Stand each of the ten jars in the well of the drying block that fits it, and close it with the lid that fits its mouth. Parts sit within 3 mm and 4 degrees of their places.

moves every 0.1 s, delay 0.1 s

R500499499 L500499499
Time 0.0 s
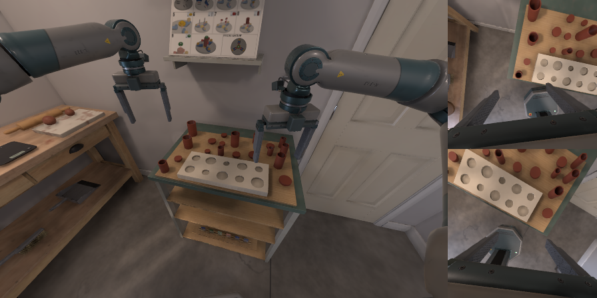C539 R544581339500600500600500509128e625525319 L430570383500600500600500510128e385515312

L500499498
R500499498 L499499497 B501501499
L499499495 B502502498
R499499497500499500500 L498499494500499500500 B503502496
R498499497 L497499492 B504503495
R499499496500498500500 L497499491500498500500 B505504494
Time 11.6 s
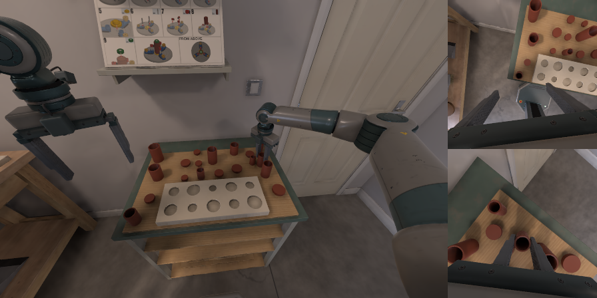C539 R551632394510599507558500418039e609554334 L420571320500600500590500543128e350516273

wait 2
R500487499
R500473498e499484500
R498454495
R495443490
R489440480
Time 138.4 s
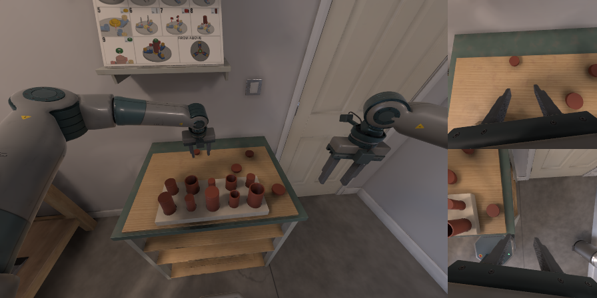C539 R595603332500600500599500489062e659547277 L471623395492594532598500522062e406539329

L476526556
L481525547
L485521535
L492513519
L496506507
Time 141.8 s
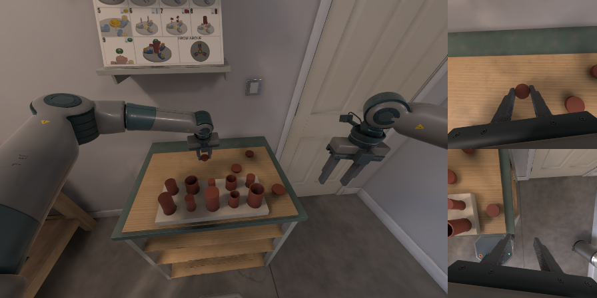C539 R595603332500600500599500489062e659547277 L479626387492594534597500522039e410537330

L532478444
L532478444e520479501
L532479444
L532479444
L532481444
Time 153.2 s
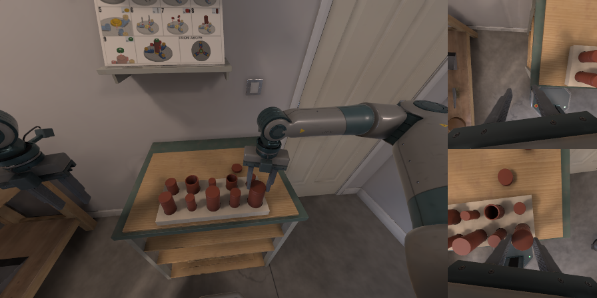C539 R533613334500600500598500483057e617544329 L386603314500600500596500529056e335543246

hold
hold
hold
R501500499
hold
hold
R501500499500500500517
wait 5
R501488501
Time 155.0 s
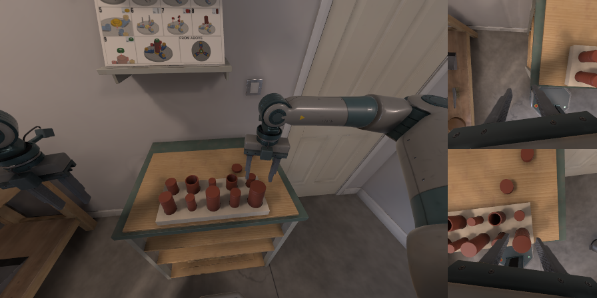C539 R534606345500600499598500483071e617540329 L386603314500600500596500529056e335543247

R506520559
R506523560
R506524560
R505524560e480513512
R506525560502500500500
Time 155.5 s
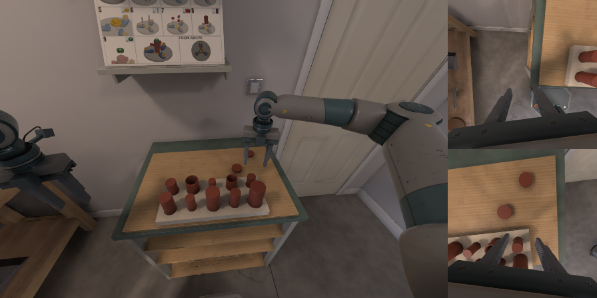C539 R536616371500600498598500483071e611547333 L386603314500600500596500529056e335543246

R505525560
R505526560 L501499499
R505525560
R505526559
R505526556
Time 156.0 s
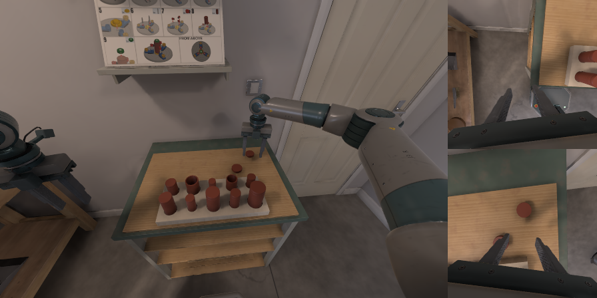C539 R538627398500600499598500483071e599554339 L386604314500600500596500529056e335543246

R505525547
R504521535
R503513520
hold
R501501501
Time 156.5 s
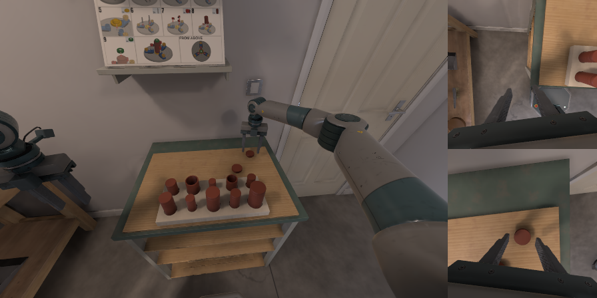C539 R540635412500600499598500483071e588559342 L386604314500600500596500529056e335543246

hold
hold
hold
hold
R501506499
R501511499
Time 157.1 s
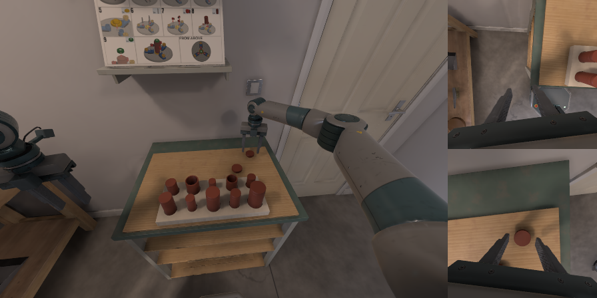C539 R540636412500600500598500483071e588559342 L386604314500600500596500529056e335543246

R501513499
R501510499
R501505499
hold
hold
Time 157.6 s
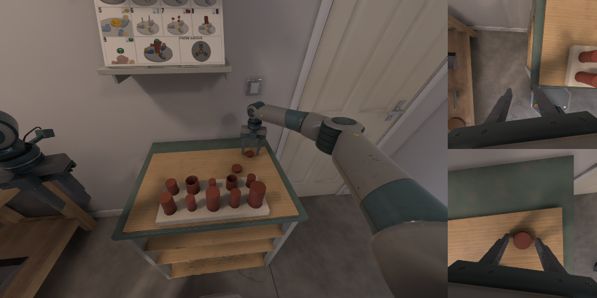C539 R540640412500600500598500483071e588561342 L386604314500600500596500529056e335543246

hold
R501499499500500500475
hold
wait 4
R497492490
R492483480
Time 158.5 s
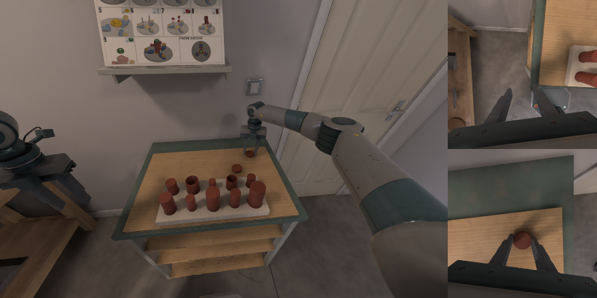C539 R540640412500600500598500483048e588561342 L386604314500600500596500529056e335543246

R485474465
R479470454
R475470446
R474470443e514482496
R473471442e509482497
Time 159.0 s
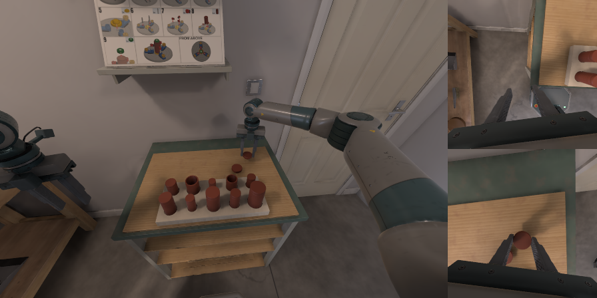C539 R531629396500600501599500483048e597554340 L386604314500600500596500529056e335543246

R473471441e505482498
R472472440e499484500
R472473440
R472476440
R473479442
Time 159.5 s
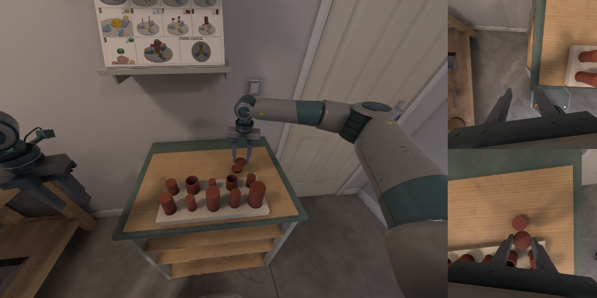C539 R519617371500600501598500483048e598546339 L386604314500600500596500529056e335543246

R477489450
R483498462
R491502478
R496502490
hold
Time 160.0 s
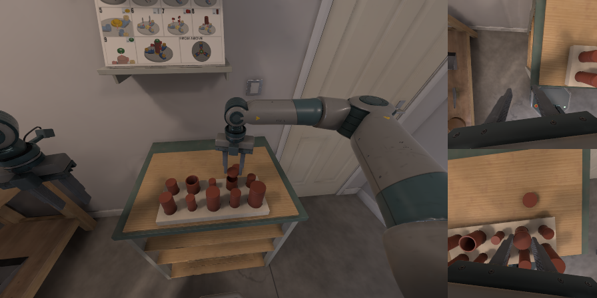C539 R510614354500600501598500483048e594545340 L387604314500600500596500529056e335543246

hold
hold
R501504499
R501509499
R501512499
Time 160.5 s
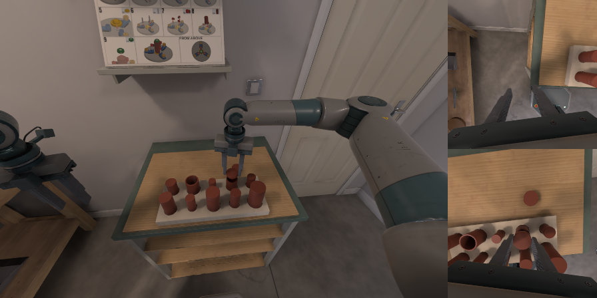C539 R510615353500600500598500483048e594546341 L386604314500600500596500529056e335543246

R501512499
R501510499
R501509499
R501506499
R501505499
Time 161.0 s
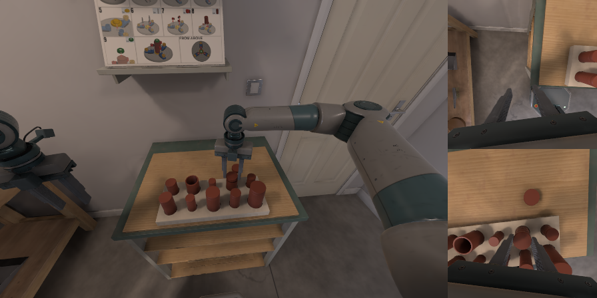C539 R510621353500600500598500483048e594549341 L386604314500600500596500529056e335543246

hold
hold
hold
R501500499500500500517
hold
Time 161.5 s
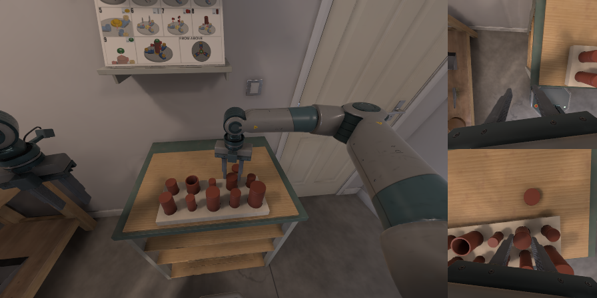C539 R510621353500600500598500483049e594550341 L386604314500600500596500529056e335543246

hold
hold
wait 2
R501490500
R502481504e501486499
R505477513 Le501499503
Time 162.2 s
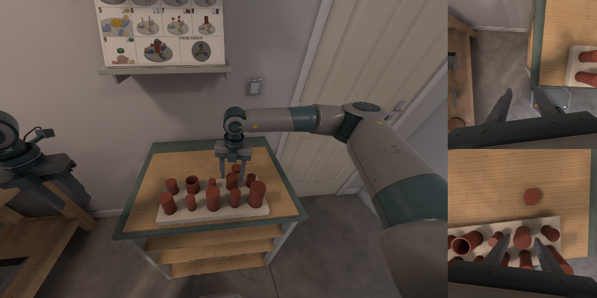C539 R510619354500600500599500483065e594548341 L386603314500600500596500529056e335543246

R508481524500500500512
R511494536
R513509544
R515521548
R514528547
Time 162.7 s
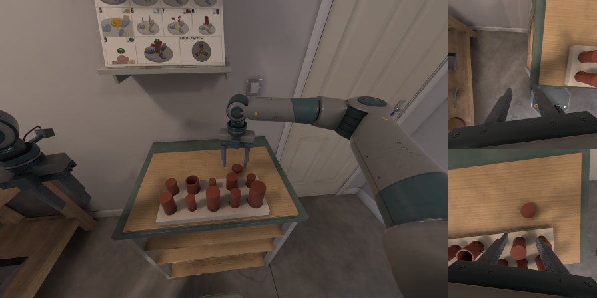C539 R514618369500600499599500483077e594547340 L386603314500600500596500529056e335543246

R513534542
R511537535
R508536523
R505530513
R502519505
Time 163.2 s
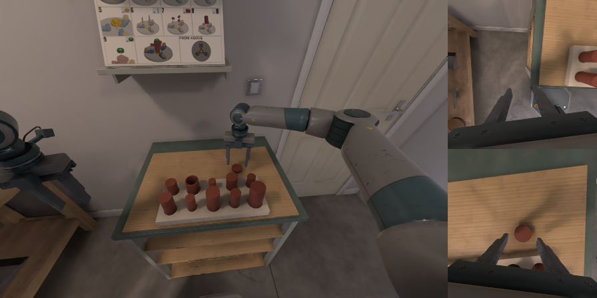C539 R518633383500600499599500483077e592556341 L386603314500600500596500529056e335543246

hold
hold
hold
hold
hold
R501505499
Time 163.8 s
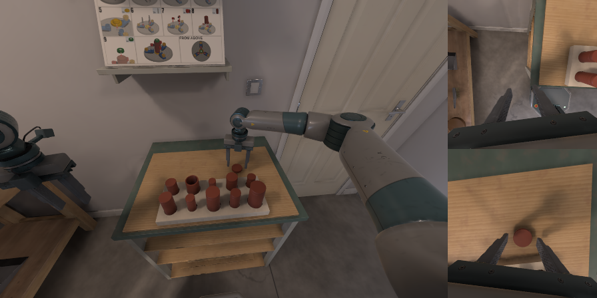C539 R518635384500600500599500483077e592557341 L386603314500600500596500529056e335543246

R501511499
R502513498
R502510499
R501506499
hold
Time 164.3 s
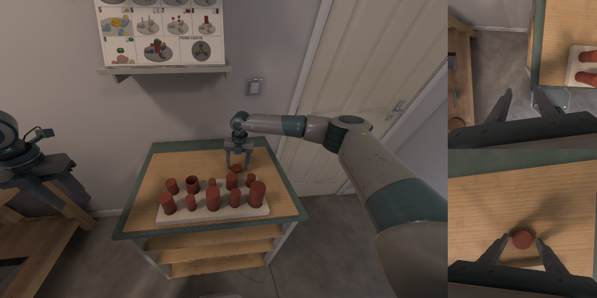C539 R519640384500600500599500483077e591560341 L386603314500600500596500529056e335543246

hold
R501499499
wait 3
R501499499500500500475
hold
hold
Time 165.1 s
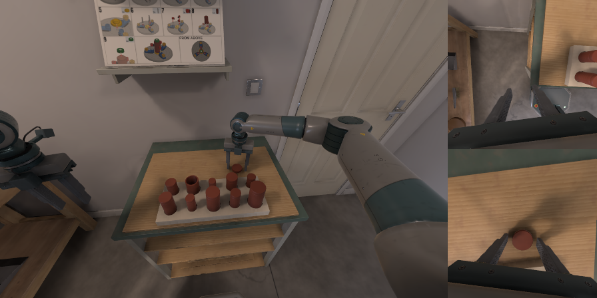C539 R519640384500600500599500483060e591560341 L386603314500600500596500529056e335543246

hold
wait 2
R499487497
R495475494
R483461487
R471457478
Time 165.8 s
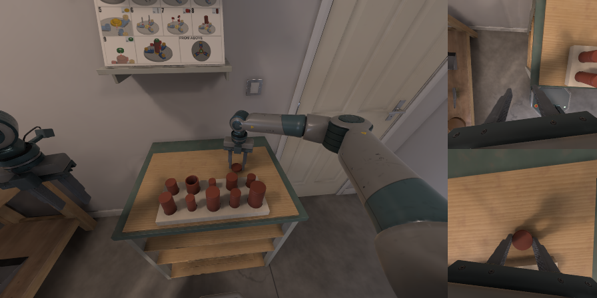C539 R517635383500600500599500483054e591556341 L386603314500600500596500529056e335543246

R459459470
R454464466
R451471463
R450474463e462482506
R449477462500500501500
